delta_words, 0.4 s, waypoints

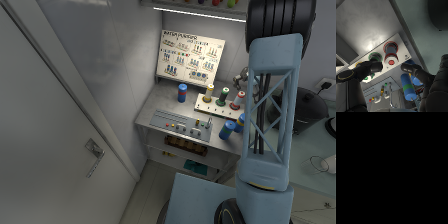R 462 694 658, 2 100 -3, 57 -4 -82, 43, tips 0 -34 158, 30 124 158, 0 32 160, -30 125 157. Base. Camera 1674, 0 81 59, 100 0 0

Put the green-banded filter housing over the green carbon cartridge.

R up 3 near 1 tipaway 0 open 2t500497504i500498502m500504503r500497502 B500500500
